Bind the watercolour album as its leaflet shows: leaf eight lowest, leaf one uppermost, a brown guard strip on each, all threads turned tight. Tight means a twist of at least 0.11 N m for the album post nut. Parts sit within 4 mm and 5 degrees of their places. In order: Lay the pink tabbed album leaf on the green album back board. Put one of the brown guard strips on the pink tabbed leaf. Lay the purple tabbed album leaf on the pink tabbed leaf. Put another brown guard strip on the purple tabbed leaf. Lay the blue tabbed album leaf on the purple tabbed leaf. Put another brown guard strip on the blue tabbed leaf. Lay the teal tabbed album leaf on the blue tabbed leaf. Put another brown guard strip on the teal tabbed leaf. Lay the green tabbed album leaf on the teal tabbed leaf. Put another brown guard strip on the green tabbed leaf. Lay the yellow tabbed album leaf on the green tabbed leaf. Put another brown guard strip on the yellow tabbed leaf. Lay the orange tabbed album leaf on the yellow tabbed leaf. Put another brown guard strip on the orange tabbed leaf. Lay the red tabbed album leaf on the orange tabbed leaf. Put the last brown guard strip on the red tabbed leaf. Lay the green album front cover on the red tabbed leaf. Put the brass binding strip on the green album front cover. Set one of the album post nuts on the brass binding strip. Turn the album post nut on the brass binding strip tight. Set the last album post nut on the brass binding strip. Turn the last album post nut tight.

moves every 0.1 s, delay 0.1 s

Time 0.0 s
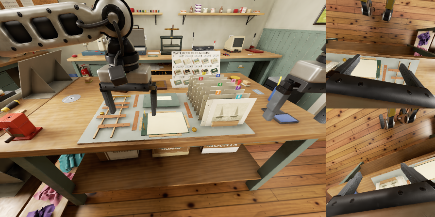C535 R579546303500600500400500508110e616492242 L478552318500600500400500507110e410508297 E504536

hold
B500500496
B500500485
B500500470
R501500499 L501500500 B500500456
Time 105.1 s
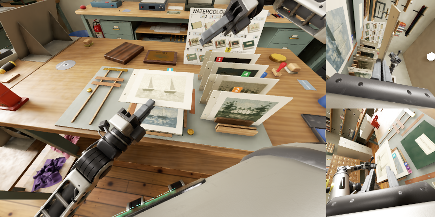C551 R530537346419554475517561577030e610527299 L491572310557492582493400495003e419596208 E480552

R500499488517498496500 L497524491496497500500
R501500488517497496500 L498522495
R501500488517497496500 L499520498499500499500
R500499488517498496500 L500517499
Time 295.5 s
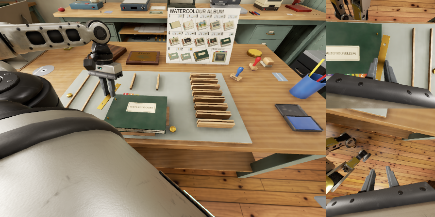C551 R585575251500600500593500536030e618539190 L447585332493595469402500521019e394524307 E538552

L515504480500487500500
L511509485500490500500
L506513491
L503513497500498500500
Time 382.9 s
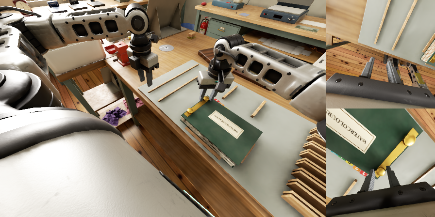C551 R547592336499600500400499497033e573534268 L482579348500600500574500433035e413528328 E538552

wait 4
R500501500
hold
hold
R500500500500500500487
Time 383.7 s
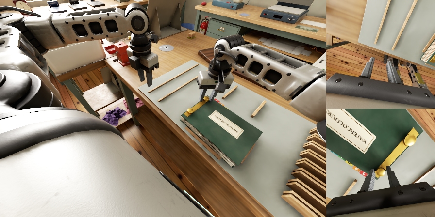C551 R547593336499600500400499498033e573534268 L482579348500600500574500433035e413528328 E538552

hold
hold
hold
hold
R500500500500505500495
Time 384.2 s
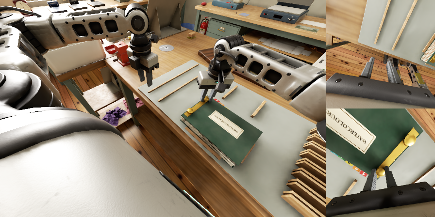C551 R547593336499600500400499497023e573534268 L482579348500600500574500433035e413528328 E538552

R500500500500513500500
R500501500500526500500
R500501500500540500500
R500500500500549500500
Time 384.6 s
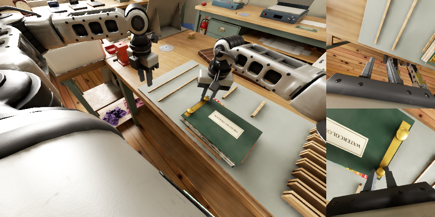C551 R547593336500600501410500544023e573534268 L482579348500600500574500433035e413528328 E538552

R500500500499551501500
R500500500500551501500e500504500
R500500500500552500500
R500500500500552500500
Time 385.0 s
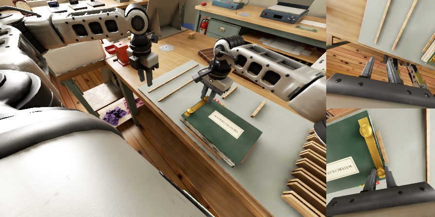C551 R546593336500600500468500595023e572535268 L482579348500600500574500433035e413528328 E538552

R500500500500551500500
R500500500500551501500
R500500500500552501500
R500500500500552501500
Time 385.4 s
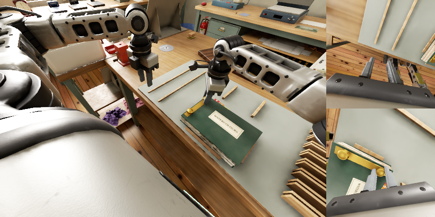C551 R546593336500600501536500593023e573536268 L482579348500600500574500433035e413528328 E538552

R500500500499551500500
R500500500499551501500
R500500500500552501500e500504500
R500500500500552500500
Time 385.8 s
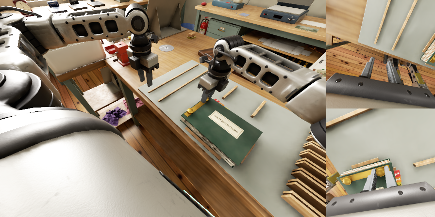C551 R547593336500600500595500532023e572537268 L482579348500600500574500433035e413528328 E538552

R500500500500551500500
R500500500500551501500
R500500500500552501500
R500500500500552501500
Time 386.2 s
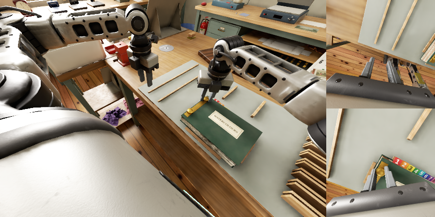C551 R547593336500600501589500455023e572538268 L482579348500600500574500433035e413528328 E538552

R500500500500551501500
R500500500500551501500
R500500500500552501500e499506500
R500500500500552501500
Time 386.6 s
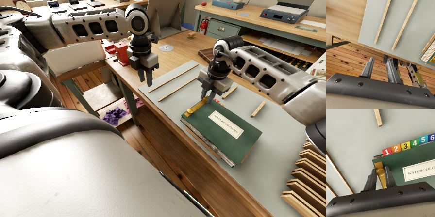C551 R547593336500600500531500405023e572539268 L482579348500600500574500433035e413528328 E538552

R500500500500551501500
R500500500500551501500
R500500500500552501500
R500500500500552501500
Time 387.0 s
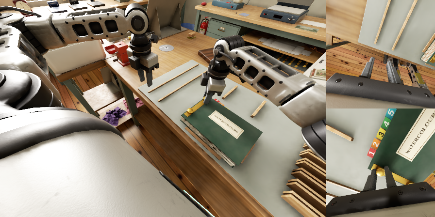C551 R547593336500600500464500407023e572540268 L482579348500600500574500433035e413528328 E538552

R500500500500551501500
R500500500500538501500
R500500500500517500500
hold
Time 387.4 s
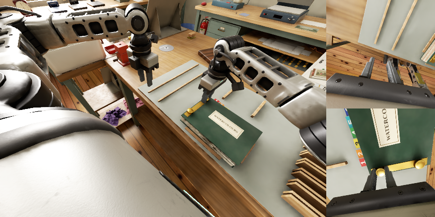C551 R547593336500600501421500438023e571541268 L482579348500600500574500433035e413528328 E538552

hold
R500500500500500500510
hold
hold
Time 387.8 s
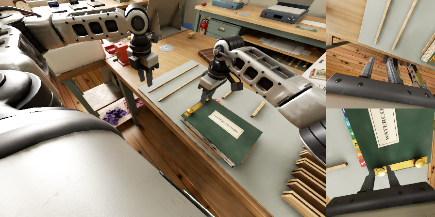C551 R547593336500600501421500438033e571541268 L482579348500600500574500433035e413528328 E538552

hold
R500500500500498500500
R500500500500491500500
R500500500500482500500
R500500500500467500500
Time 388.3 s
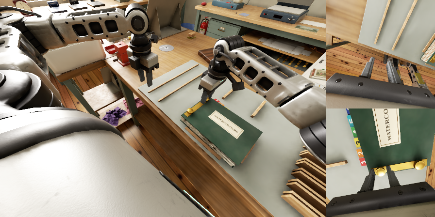C551 R546593336500600501436500423033e572541268 L482579348500600500574500433035e413528328 E538552

R500500500500454500500
R500500500500450500500
R500500500500449499500
R500500500500448499500
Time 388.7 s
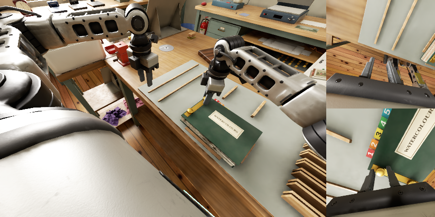C551 R547593336500600500507500400033e572539268 L482579348500600500574500433035e413528328 E538552

R500499500500448500500
R500500500500448500500
R500500500501449500500
R500500500501449500500
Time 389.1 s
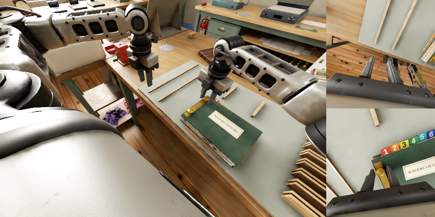C551 R547593336500600500569501427033e572538268 L482579348500600500574500433035e413528328 E538552

R500500500500448500500
R500500500500448500500
R499500500500449500500
R500500500501449499500
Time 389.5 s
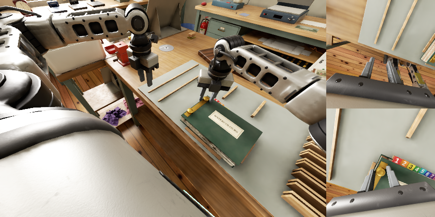C551 R546593336499600500600501507033e572537268 L482579348500600500574500433035e413528328 E538552

R500500500501448499500e500500501
R500500500500448500500
R500500500500449500500
R500500500500449500500
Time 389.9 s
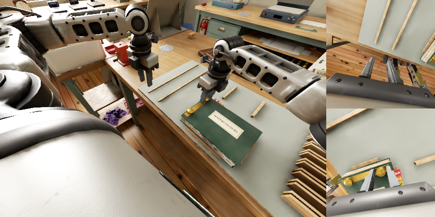C551 R546593336500600500572500569033e572536268 L482579348500600500574500433035e413528328 E538552

R500500500500448500500
R500500500500448500500
R500500500501449500500
R500500500501449500500
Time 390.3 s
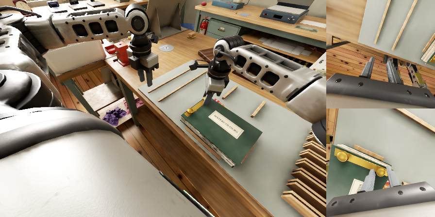C551 R546593336499600500502500600033e573535268 L482579348500600500574500433035e413528328 E538552

R500500500500448499500
R500500500500448499500
R500500500500449500500
R501500500500449500500
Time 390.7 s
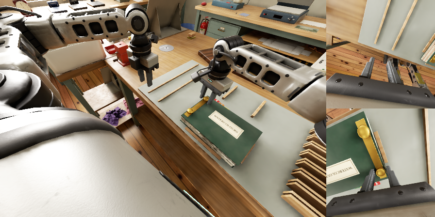C551 R546593336500600500431499572033e573535268 L482579348500600500574500433035e413528328 E538552

R501500500500448500500
R500500500500448500500
R500500500500454500500
R499500500501473500500
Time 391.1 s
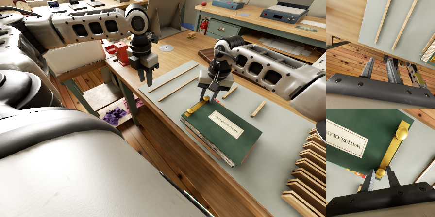C551 R547593336499600500400499500033e573534268 L482579348500600500574500433035e413528328 E538552

R499500500501491500500
hold
R501500500
R501500500499500499467
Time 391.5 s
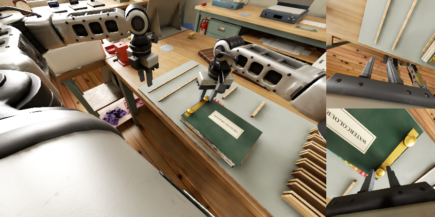C551 R547593336499600501400499497033e573534268 L482579348500600500574500433035e413528328 E538552

hold
R500500500500500500500
hold
R500500501500502500500
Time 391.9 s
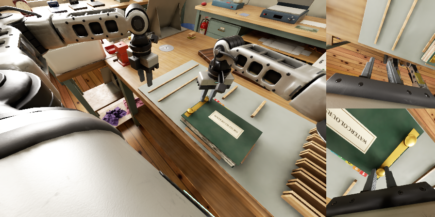C551 R547593336499600500400499497023e573534268 L482579348500600500574500433035e413528328 E538552

R500500501500509500500
R500500500500518500500
R500501500500533500500
R500501500500542500500e500506499
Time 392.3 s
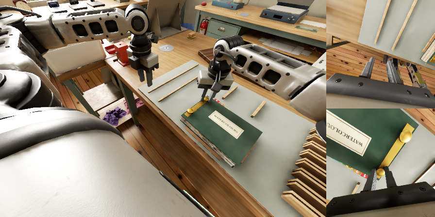C551 R547593336500600500403500526023e573534268 L482579348500600500574500433035e413528328 E538552

R500500500500534500500
R500500500500523500500
R500500500500518500500
R500500500500517501500
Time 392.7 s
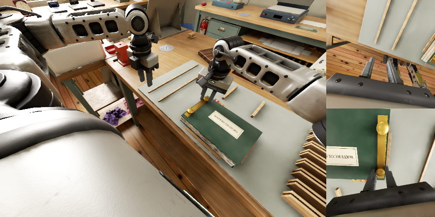C551 R546593336500600500424500565023e572535268 L482579348500600500574500433035e413528328 E538552

R500500500500516500500
R500500500500519500500
R500500500500532501500
R500500500500545500500
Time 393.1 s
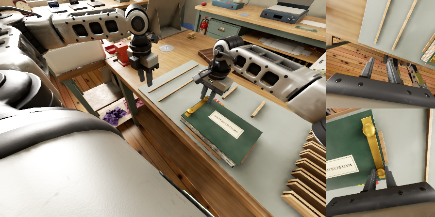C551 R546593336499600500457500590023e572536268 L482579348500600500574500433035e413528328 E538552

R500500500500550500500
R500500500500551500500
R501500500500551501500
R501500500500551501500
